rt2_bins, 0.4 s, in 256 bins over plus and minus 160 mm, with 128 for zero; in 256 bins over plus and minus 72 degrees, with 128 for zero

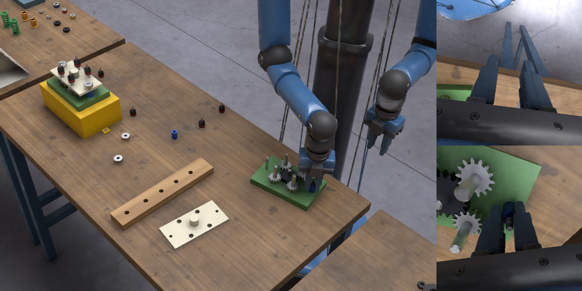R 392 18 46, 0 0 -100, -21 98 0, 17. L 253 170 119, 0 0 -100, 43 90 0, 30. Base. Camera 1508 114 1215, -69 -24 -68, -32 95 0

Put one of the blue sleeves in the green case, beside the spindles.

0 128 128 128 128 128 128 169 128 128 128 128 128 128 173 128 128 128
